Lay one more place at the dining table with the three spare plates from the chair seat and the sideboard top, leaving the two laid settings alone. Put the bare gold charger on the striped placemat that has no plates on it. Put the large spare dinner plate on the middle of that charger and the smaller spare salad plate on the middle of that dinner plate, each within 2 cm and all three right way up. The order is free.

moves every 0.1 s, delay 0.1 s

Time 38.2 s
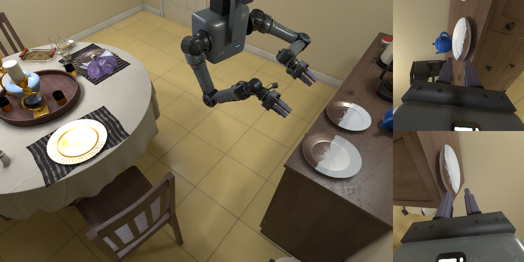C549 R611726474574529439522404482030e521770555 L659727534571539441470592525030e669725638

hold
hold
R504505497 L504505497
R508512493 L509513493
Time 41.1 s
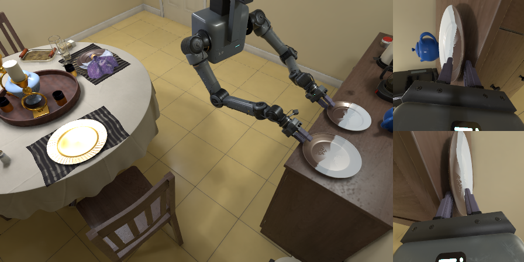C549 R638752452573531439524405480030e533760543 L686753513569543442467590528029e653748632

hold
hold
hold
hold
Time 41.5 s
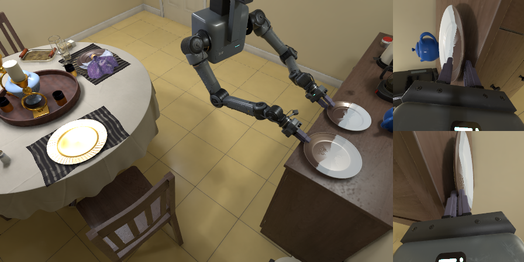C549 R637753452573532439524405479006e532760543 L686753513569543442467590528029e653748632

hold
R499496501 L502503498
R495497505 L503502497
R488498509 L505502496
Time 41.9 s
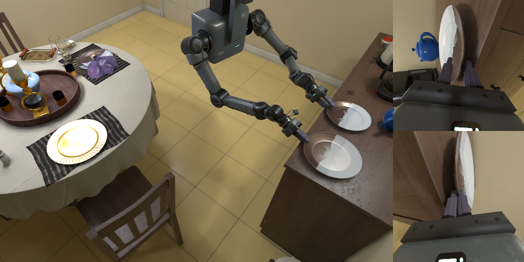C549 R637753452572533440526406478006e533760543 L686753513569543442467590528029e653748632

R482498514 L506501494
R478499516 L506501494
R478499518e478516516 L506500494
R481499515 L506500495
